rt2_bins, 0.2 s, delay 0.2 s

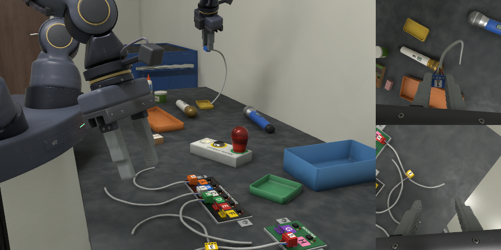R 456 -324 184, 31 -10 -94, -31 -95 0, 51. L 449 531 287, -5 42 -91, 64 -68 -35, 20. Base. Camera 622 -826 399, -17 94 -28, 98 18 -1

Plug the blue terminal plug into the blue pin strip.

0 128 128 128 128 128 128 138 128 93 126 114 147 86 234 128 128 128
